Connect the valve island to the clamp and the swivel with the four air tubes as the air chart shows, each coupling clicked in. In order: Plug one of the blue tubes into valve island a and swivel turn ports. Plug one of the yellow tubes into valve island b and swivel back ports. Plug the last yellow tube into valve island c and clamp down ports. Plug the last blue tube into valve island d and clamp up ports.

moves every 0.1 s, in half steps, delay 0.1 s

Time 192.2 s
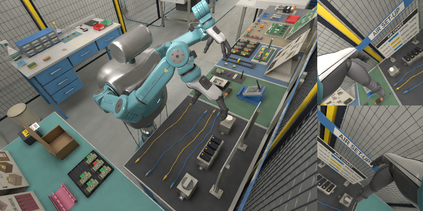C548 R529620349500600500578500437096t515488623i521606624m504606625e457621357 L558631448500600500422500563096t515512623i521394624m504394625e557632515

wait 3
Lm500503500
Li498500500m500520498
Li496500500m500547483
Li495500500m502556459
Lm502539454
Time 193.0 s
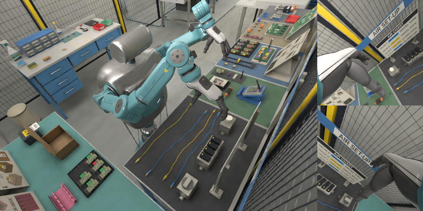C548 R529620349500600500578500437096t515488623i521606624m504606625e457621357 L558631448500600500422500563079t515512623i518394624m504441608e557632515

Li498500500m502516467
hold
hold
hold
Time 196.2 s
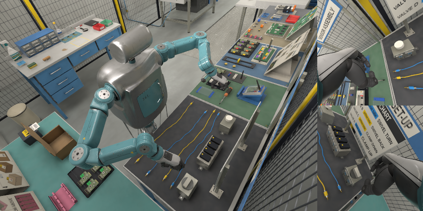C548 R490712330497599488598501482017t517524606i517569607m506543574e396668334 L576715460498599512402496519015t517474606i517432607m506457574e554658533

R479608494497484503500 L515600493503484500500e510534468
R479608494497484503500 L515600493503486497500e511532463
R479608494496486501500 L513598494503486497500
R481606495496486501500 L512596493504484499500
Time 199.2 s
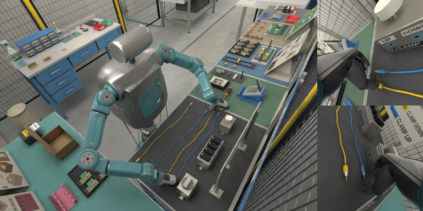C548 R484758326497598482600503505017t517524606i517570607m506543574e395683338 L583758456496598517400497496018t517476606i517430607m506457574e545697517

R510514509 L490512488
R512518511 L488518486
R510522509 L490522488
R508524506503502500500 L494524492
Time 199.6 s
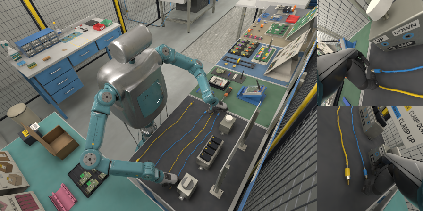C548 R486762328498598482600503505017t517524606i517569607m506543574e397685339 L580762453496598517400497496018t517476606i517430607m506457574e544700515

R504522502 L497524497
R502520499t501503500i500498500 L500520497t500498500i500502500
R502514499t501505500i501495500 L500514497t501495500i501505500
R500510497 L500508500
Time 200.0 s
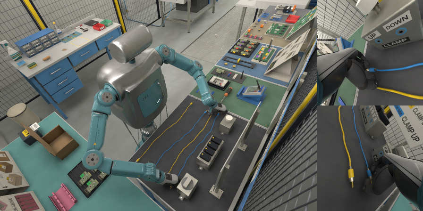C548 R487766329498599483600503504014t517526607i517567607m506543574e399687340 L580766452496598517400497496015t517475606i517432607m506457574e543701514

Ri500495500 L500504500i500505500
R498502501498500501500t500502500i500495501 Lt500498500i500504500
Li500504500
Rt500502500i501495500 Lt500498500i501504500
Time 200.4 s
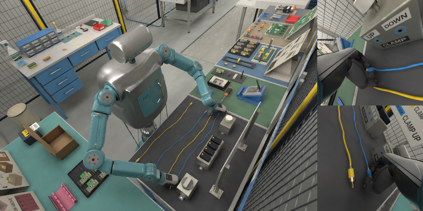C548 R487766328497598483600503504008t518530607i518562608m506543574e399688340 L580766452496598517400497496009t517471606i518437607m506457574e543701513

Rt500503500i501495500 Lt500497500i500504500
Rt500503500i501495500 Lt500496500i500504500
Rt500500499i500499500 Lt500496500i500505500
Rt501506496i501493496m500500499 Lt500501500i500501500
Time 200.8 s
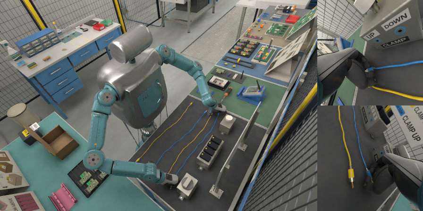C548 R487766329497598483600503504004t518532606i518559608m506543574e399688340 L580766452496598517400497496003t517467606i518441608m506457574e543701513

Rt502514492i503486491m500500497 Lt501494497i502507496m500500498
Rt502520489i504482487 Lt502486492i503513491m500500497
Rt502518490i503485490m500500497 Lt503480488i504518488m500500497
Rt501515493i503486493m500500497 Lt502483490i503516489m500500497
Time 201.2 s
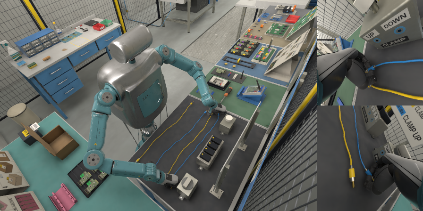C548 R486766329497598483600504504000t518535605i519556606m506543571e399688340 L580766452496598517400497496000t519464604i519443606m506457571e543701513

R499496498t501511495i502489495m500500497 L500496503500498500500t502483491i504518489m500500497
R497490500t500507497i501492497m500500497 L499490506t501487495i503514492m500500497
R493482501500498500500m500500497 L497480505500502500500t500491497i502511494m500500497
R488472505502496499500m500500497 L491472505500508500500t500494497i502509495m500500497
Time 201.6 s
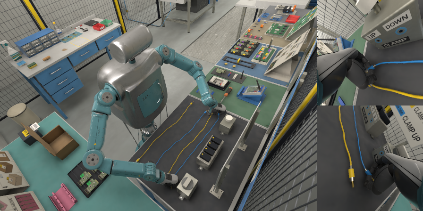C548 R486764329497598483600504505000t518535606i519556607m506543567e398687340 L580764453496598517400497496000t518464605i519443607m506457568e543701515

R488468510503490500500t501510494i502489494m500500497 L479470497498522501500t500491495i502511493m500500497
R488472517503484500500t501513492i503487492m500500497 L467474486498538504500t501489494i503513492m500500497
R494482524506476501500t501511494i502489494m500501498 L456482472497554505500t501486493i503515490m500500497
R496490527507470502500t501508496i502492496m500501498e502480490 L445490459497566505500t501488494i503513491m500499498
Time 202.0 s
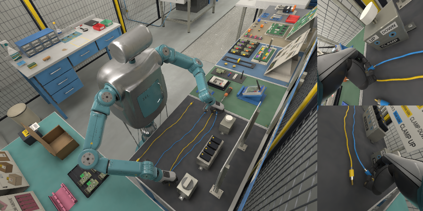C548 R484759332499599485599503516000t518535606i519556607m506544564e395682338 L574759450498599516402495521000t518464605i519444607m506457564e544698520

R500494526507468502500i502492495m500501499e511484491 L442494452497572505500t500492497i502509494m500499498
R504496523507470502500m500501499 L445496447495574507500i502510494m500499499
R507496520507472502500 L451496442495576507500m500499499
R513496518507472502500 L453496437495576507500t501490495i502512492
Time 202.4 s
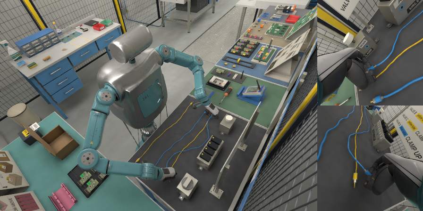C548 R484758338500599490592504539001t518535606i520556607m506545562e397680337 L561758437503599513432492573000t518464605i521444608m506455562e545695522

R516496513506474501500 L455494433495576507500t502487493i501514490
R517496512506476501500i500492496 L459494432494576508500t502485492i502515489e521482469
R517496512506476501500 L461496431494576508500t502483491i503517488e524480457
R519496513506476501500 L461496431494576505500t502482490i504518487e522480448
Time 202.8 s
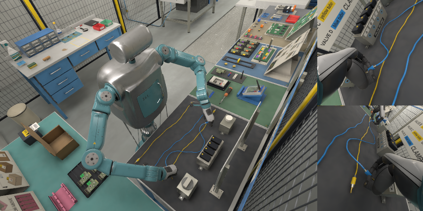C548 R488757340502600494583502555001t518535606i519556607m506545562e402682337 L552757423504600508481493598000t518464605i519444607m506455562e549692515

R517496512504476502500 L458496431494576505500e520482437
R517496512504476502500 L459496432495576507500t502483490e515486428
R519498510505476503500 L462496433495574507500
R520496509506476501500 L465494433495572507500
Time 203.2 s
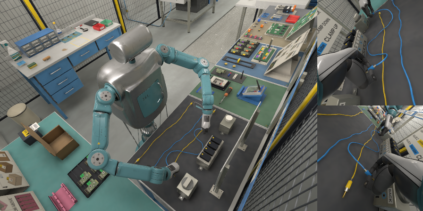C548 R491756343501600497574501567001t518535606i519556607m506545562e409684338 L545757410503600503528496596000t518463605i519444607m506455562e552689501

R523498502504480502500 L476496440497562505500
R523500496503486500500 L488498445497548503500
R525502490501492502500 L501500457497530503500
R526504484500496500500 L513502469498514501500
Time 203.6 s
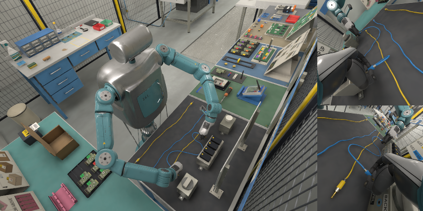C548 R496756342501600500566500575001t518535606i519556607m506545562e417686339 L542756399501600500559500580000t518463605i519444607m506455562e550690485

R523502484500498500500 L517504480
R514502488 L514502488500502500500
R508502494 L508502494t502484491
Lt501487494i503515490
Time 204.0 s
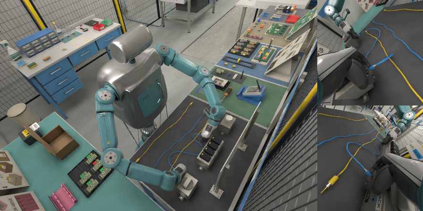C548 R500757340501600500565500576001t518535606i519556607m506545562e422687340 L545757396500600500561500579000t518463605i519444607m506455562e549690480

Lt501492496i503511492m500499499
Lt500495498i502509494
hold
Lm500501501
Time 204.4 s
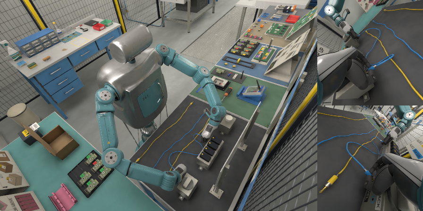C548 R500757340501600500565500576001t518535606i519556607m506545562e422687340 L545757396500600500561500579001t518465605i519444607m506454561e548690480

hold
hold
R502500499499494498500 L501500502499498498500
R503498497496488495500 L504500502497498497500
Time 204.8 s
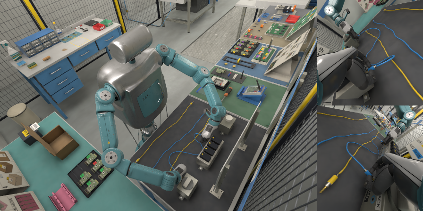C548 R500757340501600499563500578001t518535606i519556607m506545562e423687340 L546757396501600499561500579000t518465606i520444607m506455562e549690480

R507498496495484494500 L506502501496498495500
R506498495495484494500 L507502499496496498500
R508500494 L507502496
R508500494 L509500495
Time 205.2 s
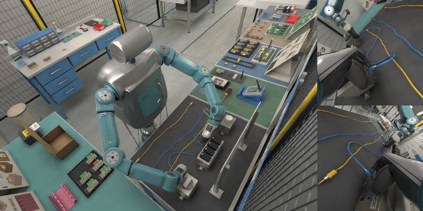C548 R501757339505600497556500583001t518535606i519556607m506545562e425687340 L547757396502600497559501581000t518465606i520444607m506455562e549691482

R506500495 L506500495
R505498496498500501500 L505500496499500498500
L505498496t501492497i501509494
Rt501510495i502490494 Lt501489495i501511492
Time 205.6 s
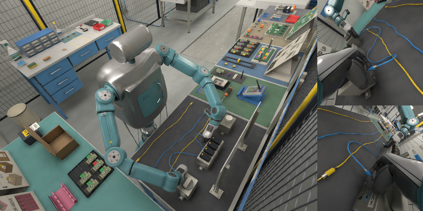C548 R502756338505600496556500583001t518535606i519556607m506545562e426687341 L548757395503600497560501580000t518465606i520444607m506455562e548691481

Rt501512493i502488492 Lt502487494i502513491
Rt501514492i503486491 Lt502485492i501515489
Rt502516491i503485490 Lt502484491i501516488
Rt502518489i501484488 Lt503482490i504518486
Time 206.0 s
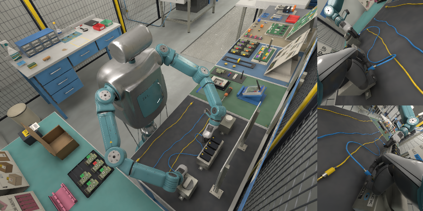C548 R502756338505600496556500583000t518535606i519556607m506545562e426687341 L547757395503600497560501580000t518464605i519444607m506455562e548691481

Rt503519488i503483487
Rt503521488i504481487
hold
hold
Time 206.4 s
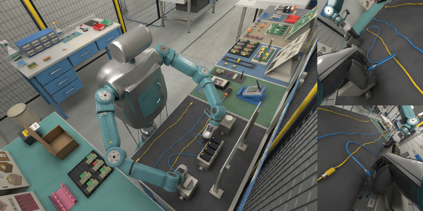C548 R502756338504600496556501583000t518535606i519556608m506545562e426687341 L547757395503600497560501580000t518464605i519444607m506455562e548691481

R505500496498500494500 L506498498496500495500
R508498494491500486500 L509496495490500488500
R509496492487500482500 L511496494487498482500
R512496490486500480500 L512494493486498480500
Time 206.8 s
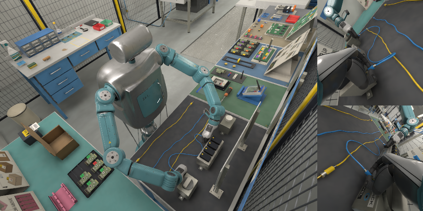C548 R503757337514599491556500583000t519536606i519556608m506545562e423687340 L548757394512599491560500580000t519463605i519444607m506455562e549691483

R513496487486500480500 L512494490485498482500t502484491
R511494488486500480500t502518488i504482487e475496495 L514494491486498483500t501485492i504517487
R511494488490502485500t500509496i502491495 L514492491488498486500t500493497i502508495
R508494491t499500500i500499500 L512492493t499500500i499500500
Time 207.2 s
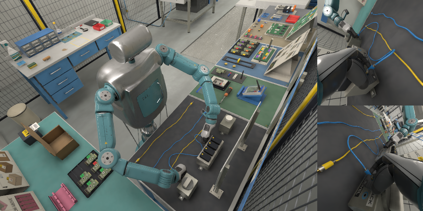C548 R504756337524596484556500583000t521535606i520556608m506545562e417687340 L548757394522596484560500580000t519464605i519443608m506455562e550691487

R505496493t498499500i499501500 L509492495t500501500i499499500
R503498497499500498500t498498500i499502500 L504496499t500502500i499499499
R495500504t499497500i500502499 L498498504t500502500i500498499e507494505
R485502513t500496501i500503499 L488498510t500502500
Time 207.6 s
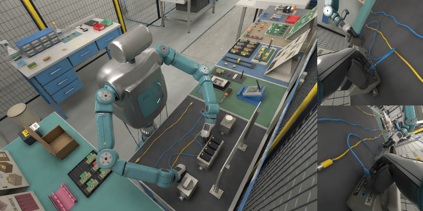C548 R503756337525595483556501583004t519532607i519558608m506545562e416687339 L549756394523596483559500581003t519466605i518441607m506455562e550691488

R477502519t500498500i500502500 L482500515
R474502519t499502499i500499500m500498509 L476502518t498500501i500500501m500501507
R480502514t498506499i500495500m500499512 L482500513t498496501i500504501m500501512
R491502508t499505500i500495500 L492500506
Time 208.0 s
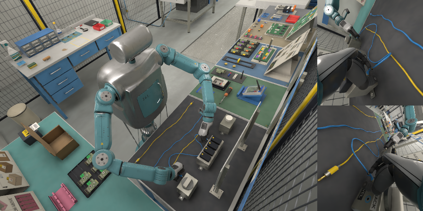C548 R499756340525595483556501583001t518534606i519557608m506543572e410687339 L545756397523596483559500581001t517465606i518442608m506457571e551691491

R497500503t499504500i500495500 Lt500496500i501505500
Rt500499499i500499499 Lt500501499i500502498
Rt501508495i502492495m500500498 Lt501492495i502510494m500500498
Rt503517489i504484489m500500497 Lt502484490i503516489m500500497
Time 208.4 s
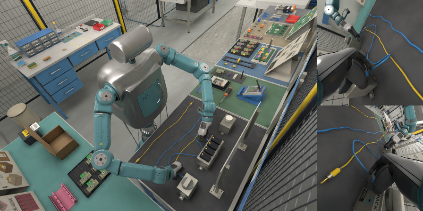C548 R499756340525595483556500583000t518535606i519555608m506544573e410687339 L545756397523596483559500581001t517465606i518443608m506456573e551691492

Rt503521486i504481486m500500497 Lt503479487i504519486m500500497
Rt503521486m500500497 Lm500500497
Rt503522485m500500497 Lt503478486i504520485m500500497
Rt502520487i503483489m500500497 Lm500500497
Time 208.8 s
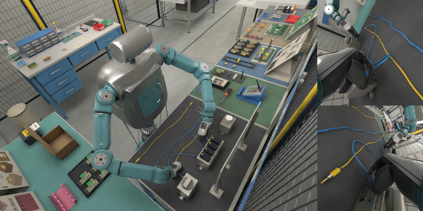C548 R499756340525595483556500583000t518538605i519553607m507544569e410687339 L545756397523596483559500581000t518465607i519443608m506456569e551691492

R503498500t501513493i502487492m500500497 L497498497m500500497
R506496498t501509496i502490495m500500497 L501496494
R509496495i501491496m500500497 L505496493t503478484i504519486m500500497
R512496490t501510495i502489494m500500497 L511498491
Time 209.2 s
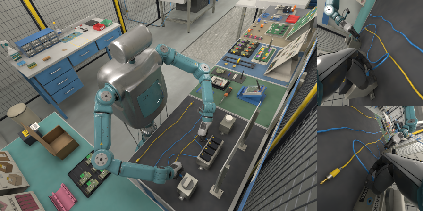C548 R499756341524596483556500583000t519538606i520553608m507544565e411687339 L545756396522596483559500581000t520466608i519446606m507456566e551691491

R515496487t501513493i503487492m500500497 L515498490t502476482i504517489m500500497
R517496483t500516491i502485490m500501498 L518498490t501476483i504518490m500499498
R520494481t500517489i503483488 L521496488
R523492478t501519488i504482487 L524498488
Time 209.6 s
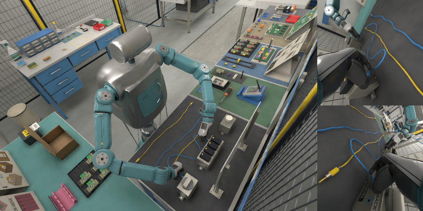C548 R500756340524596484555500583000t520538605i519553608m507545563e412687339 L547755394523596483559500581000t521462606i520452603m507455563e551690489

R526492475t501520487i504481486 L518502487t500479485i502513494m500500499
R523492478 L511504491t500482488i502511495
R524492475 L508504494t500484490i502509496m500500501
Lt499486492i501508497
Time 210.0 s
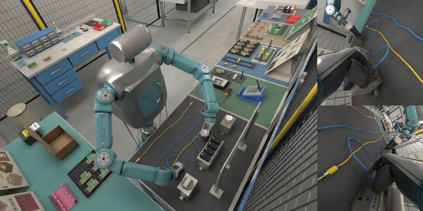C548 R501756339523596484555500584000t520538605i519553607m507545563e414688339 L548755394523596483559501581000t520462607i520452604m507455563e551690488

Lt499488494i501507498m500500502
Lt499490495i501504499m500500503
Lt499492496i500503500m500500502
L500506500t499494496i500501500m500500502
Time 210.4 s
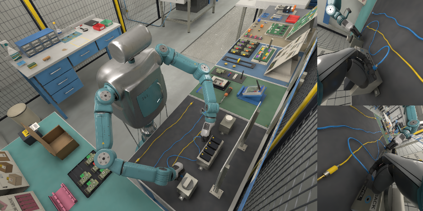C548 R501756339524596484555500584000t520538605i519553607m507545563e414688339 L548754393523596483559501581000t519463608i521452605m507456566e551690488

L497506505t498500498i498494502m500500502
L492504509t498505499i498487503m500501508
L491504510t499507500i498486502
L492504506i498488502
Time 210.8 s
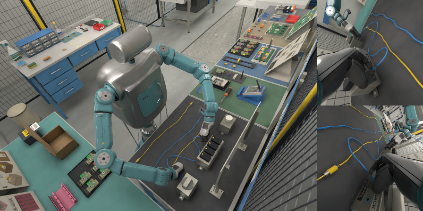C548 R501756339523596484555500584000t520538605i519553607m507545563e414688339 L546754395523596483559500581002t518466607i519441608m507457572e551690490

Lt500503500
Li499499500
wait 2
Li500501500
hold
L506504495
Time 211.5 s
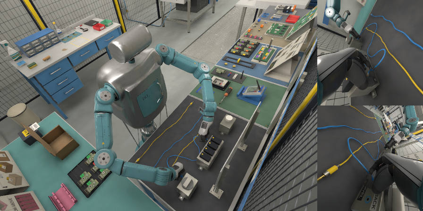C548 R501756339523596484555500584000t520538605i519553607m507545563e414688339 L546755396523596483559500581008t518469607i518436608m507457574e551690491

L508506494
hold
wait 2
L500506497
L497510500
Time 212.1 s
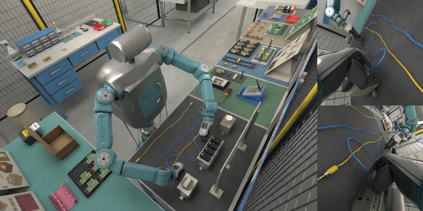C548 R501756339523596484555500584000t520538605i519553607m507545563e414688339 L546755396523596483559500581008t518469607i518437608m507457574e551690490

L493514501
L496512501
L497508500
L502506499
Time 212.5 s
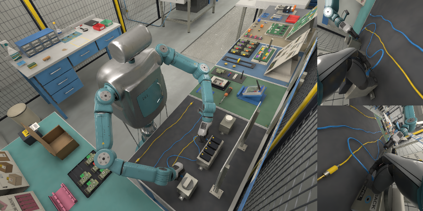C548 R501756339523596484555500584000t520538605i519553607m507545563e414688339 L545757396523596483559500581008t518469607i518437608m507457574e550691491

hold
Lt500497500i501503500
Lt500495500i501505500
Li501505500
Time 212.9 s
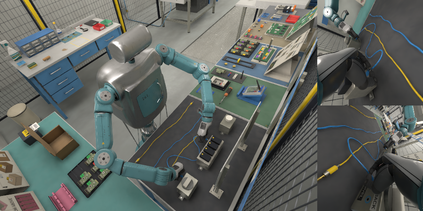C548 R501756339523596484555500584000t520538605i519553607m507545563e414688339 L544757396523596483559500581005t518468607i518438608m507457574e550692491

Li500505500
Li500505500
Lt500499500i500505500
Lt500498500i501505500
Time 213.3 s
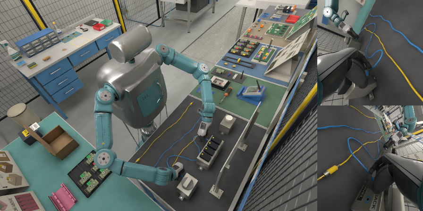C548 R501756339523596484555500584000t520538605i519553607m507545563e414688339 L544757396523596483559500581000t518464607i519445608m507457574e550692491

Lt500499498i501504498
Lt501489493i502512492m500500498
Lt503480487i504519486m500500497
Lt503479486i504519485m500500497
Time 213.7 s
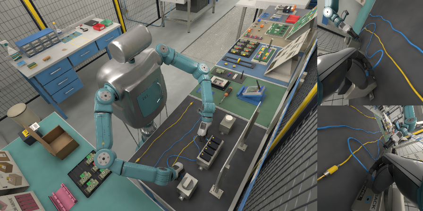C548 R501756339523596484555500584000t520538605i519553607m507545563e414688339 L544757396523596483559500581000t518463606i520448607m507456572e550692491

Lm500500497
Lt503480487m500500497
Li504519486m500500497
Lm500500497
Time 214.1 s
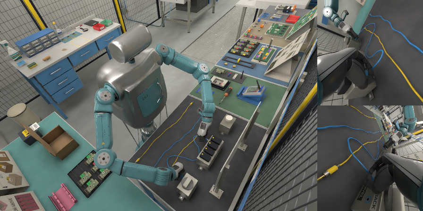C548 R501756339523596484555500584000t520538605i519553607m507545563e414688339 L544757396523596483559500581000t518462605i519448608m507456568e550692491

hold
Lt503479487i504519485m500500497
hold
L506502495
R525490474 L506500492m500499498
R527490473 L508500491
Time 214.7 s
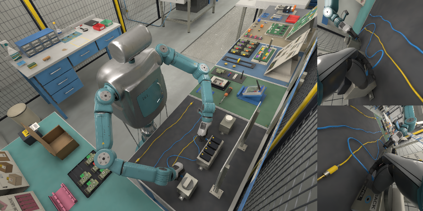C548 R501756339523596484555500584000t520538605i519553607m507545563e414688339 L544757396523596483559500581000t518462606i519448608m507456565e550692491

L514500488
R525490474 L518498485
L523498484
R525488474 L524496482
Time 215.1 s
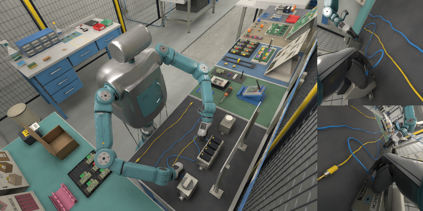C548 R500756339524596484555500584000t520538605i519553607m507545563e414688339 L545757396522596483559500580000t518462605i519448608m507455563e550692490

R524488475 L529496481
L532494479
R524488475 L538494476
L539492475
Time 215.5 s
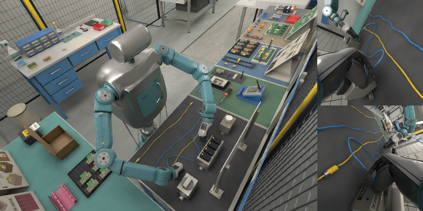C548 R500756339524596484555501584000t520538605i519553608m507545563e414688339 L545758396521596484560500580000t519462605i520448608m507455563e550692489

R524488475
hold
L539492478496498498500
hold
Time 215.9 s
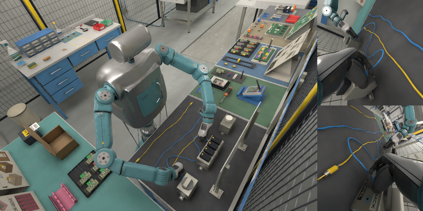C548 R500756339524596484555501584000t520538606i519553608m507545563e414688339 L545758396521596484560500580000t519462605i520448607m507455563e550692489

hold
L539490475
L539490472
hold
hold
